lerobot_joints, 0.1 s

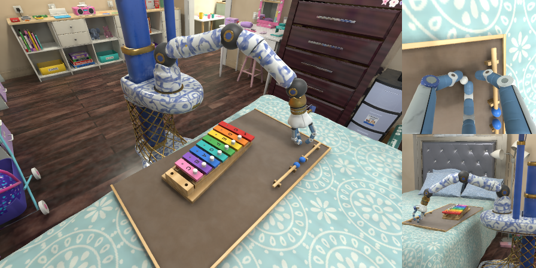R joints -21 64 -15 59 23 37 46, 743 166 31, 36 10 -93, 67 -72 18, 20, tips 0 -22 146, 19 11 146, -8 4 145. Torso joints 416. Base. Camera 822 -617 597, -50 59 -64, 75 66 1
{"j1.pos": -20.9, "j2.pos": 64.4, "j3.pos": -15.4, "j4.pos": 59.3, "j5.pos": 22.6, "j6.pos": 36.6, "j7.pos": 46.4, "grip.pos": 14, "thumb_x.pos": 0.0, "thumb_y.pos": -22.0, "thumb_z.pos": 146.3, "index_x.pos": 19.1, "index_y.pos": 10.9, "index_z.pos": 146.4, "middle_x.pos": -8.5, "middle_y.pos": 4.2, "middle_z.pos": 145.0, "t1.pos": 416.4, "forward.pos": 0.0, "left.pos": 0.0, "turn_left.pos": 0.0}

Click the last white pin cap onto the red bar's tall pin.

{"j1.pos": -20.9, "j2.pos": 64.4, "j3.pos": -15.4, "j4.pos": 59.3, "j5.pos": 22.6, "j6.pos": 36.6, "j7.pos": 46.4, "grip.pos": 3, "thumb_x.pos": 0.0, "thumb_y.pos": -15.3, "thumb_z.pos": 144.3, "index_x.pos": 18.6, "index_y.pos": 11.3, "index_z.pos": 146.4, "middle_x.pos": -6.4, "middle_y.pos": -1.4, "middle_z.pos": 141.2, "t1.pos": 416.4, "forward.pos": 0.0, "left.pos": 0.0, "turn_left.pos": 0.0}
